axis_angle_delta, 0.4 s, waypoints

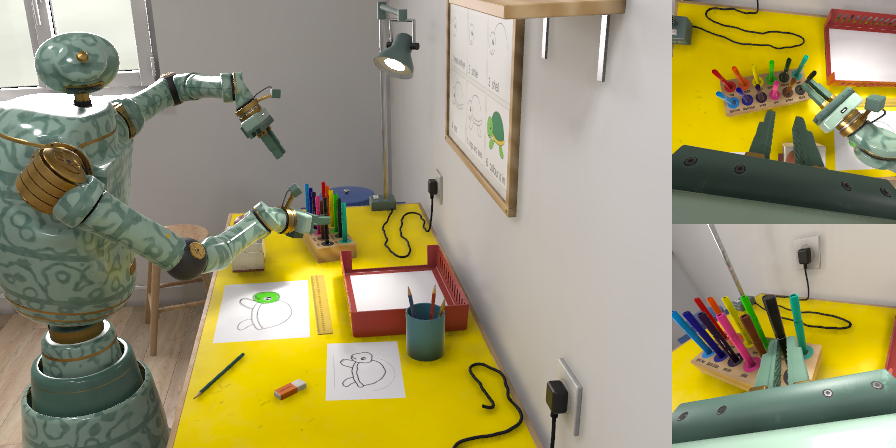R 617 213 115, 73 62 -27, 65 -76 0, 9. L 509 299 284, 52 -10 -85, -20 -98 -1, 23. Base. Camera 578 -1602 769, 4 94 -35, 100 -6 -4

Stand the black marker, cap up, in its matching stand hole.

right position: 0.0 0.0 -0.5; gripper: 0.0
left position: 0.0 0.0 0.0
base: 0.0 0.0 0.0
